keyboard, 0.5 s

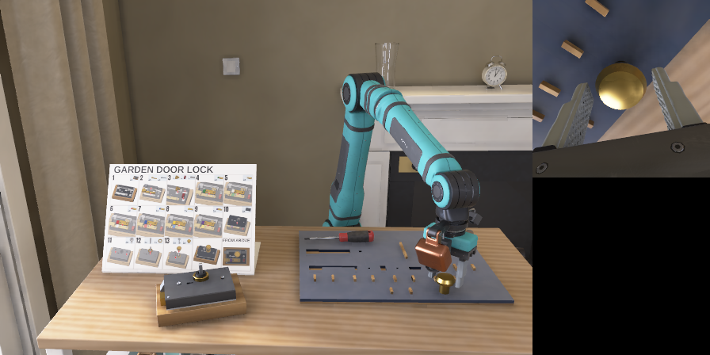R 412 626 1037, 0 100 0, 71 0 -70, 57. Camera 681, -1 33 94, 100 3 0

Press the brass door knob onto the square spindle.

> d1 f4 x22
